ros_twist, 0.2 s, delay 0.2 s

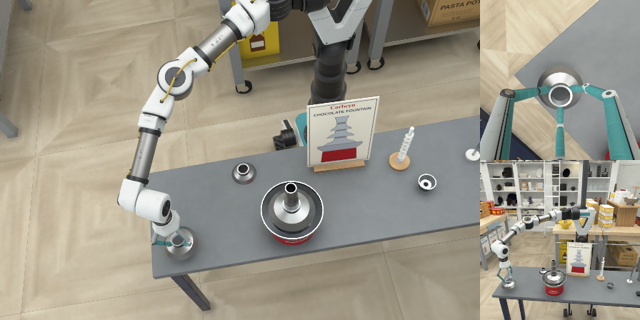R 517 -684 77, 0 -1 -100, -29 96 -1, 43, tips 0 -27 199, 25 15 199, -24 14 199. Base. Camera 1087 -431 1519, -49 1 -87, 21 97 -11

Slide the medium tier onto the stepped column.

twist: {linear: {x: 0.003, y: 0.161, z: 0.163}, angular: {x: 0.00, y: 0.00, z: 0.00}}
gripper: {position: 0.029}
thumb: {thumb_x: 0.000, thumb_y: 0.000, thumb_z: 0.000}
index: {index_x: 0.001, index_y: -0.006, index_z: 0.000}
middle: {middle_x: 0.000, middle_y: 0.000, middle_z: 0.000}
cmd_vel: {linear: {x: 0.000, y: 0.000}, angular: {z: 0.00}}
